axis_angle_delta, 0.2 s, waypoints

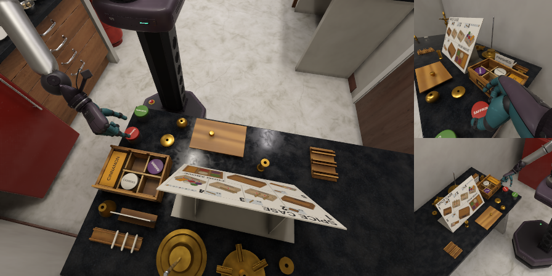R 462 57 102, -28 52 -81, 86 50 2, 45, tips 15 6 125, 15 88 126, 6 44 74, -10 40 66, -21 39 60. Base. Camera 744 417 699, -44 -8 -90, -19 98 0

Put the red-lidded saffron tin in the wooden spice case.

position: 0.0 0.0 -0.4; gripper: 4.5; thumb: 0.0 0.0 0.0; index: 0.0 0.0 0.0; middle: 0.0 0.0 0.0; ring: 0.0 0.0 0.0; little: 0.0 0.0 0.0
base: 0.0 0.0 0.0
